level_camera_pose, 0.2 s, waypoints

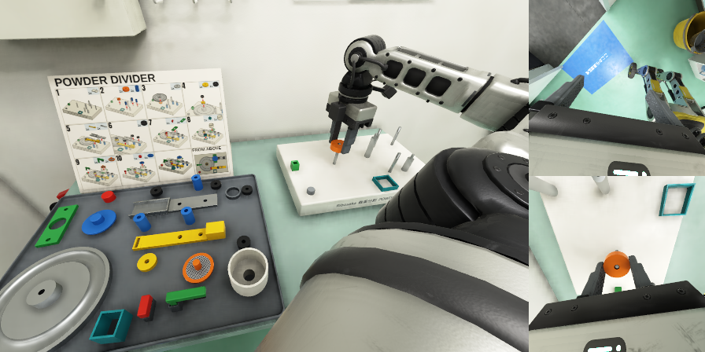R 199 304 466, 0 100 0, 37 0 -93, 42. L -428 225 -287, 0 100 0, 68 0 73, 110. Base. Head -47 42. Camera 422, 0 67 74, 100 0 0
R550576367500600500537500407042 L393556178500600500568500573110 B500500500 E500500

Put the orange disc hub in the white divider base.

R550577367500600500537500407030
